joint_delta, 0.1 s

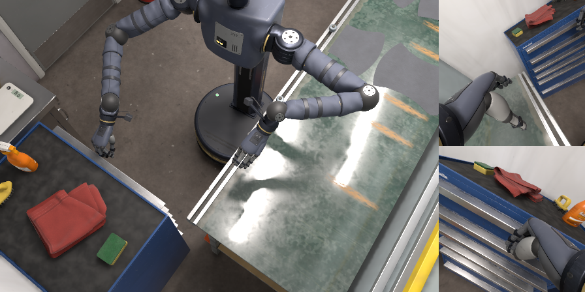R joints 57 45 -65 84 42 -40 49, 693 -222 106, 23 25 -94, 97 1 24, 0, tips 14 41 124, 21 51 126, 4 51 124, -13 51 122, -28 52 109. L joints 92 83 -90 135 64 -58 58, 452 262 241, 7 -18 -98, -99 7 -8, 96, tips 15 9 124, 21 -102 125, 4 -103 125, -12 -104 122, -27 -101 104. Torso joints 709. Base. Camera 945 478 1581, -32 -21 -92, -52 86 -2

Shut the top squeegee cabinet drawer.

R503496499491504502494500t500503499i500497499m500500500r500500500l500500500 L500500500500500500500499t500499500i500499500m500501500r500501500l500499500 B500500500
